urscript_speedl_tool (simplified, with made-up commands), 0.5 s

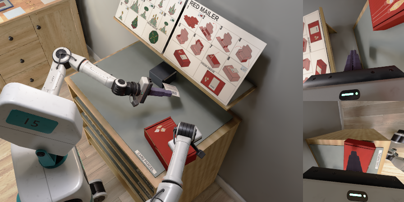R 136 1053 582, 8 96 27, -87 20 -46, 0. L 80 1026 877, 90 40 19, -37 91 -16, 0. Base. Camera 1190, 0 78 63, 100 1 0

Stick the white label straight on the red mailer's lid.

right: speedl(in_tool([0.000, 0.000, 0.000, 0.00, 0.00, 0.00]), a=5)
right: rq_move(255)
left: speedl(in_tool([0.241, 0.058, -0.084, 0.05, 1.10, 0.32]), a=5)
left: rq_move(255)
set_base([0.000, 0.000, 0.000])
